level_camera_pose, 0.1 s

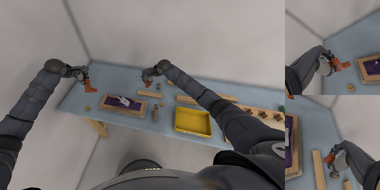R 32 572 511, 0 100 1, -61 0 79, 29, tips 15 23 125, 24 67 126, 5 67 125, -9 40 58, -21 40 53. L -338 506 458, 0 100 0, 6 0 -100, 19, tips 15 -29 124, 23 -63 126, 6 -63 125, -10 -40 61, -21 -40 55. Base. Head -9 55. Camera 679, 0 82 58, 100 0 0
R508643378500600501439500579029t500500500i500500500m500500500r500500500l500500500 L415626365500600500506500400019t500500500i500500500m500500500r500500500l500500500 B500500500 E500500

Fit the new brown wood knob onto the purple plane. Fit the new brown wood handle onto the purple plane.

R501639365500600500430500572014t502521494i498488496m500491496r500501499l500501499 L425617361500600500494500400004t501480494i499509497m500509497r500500499l500500499
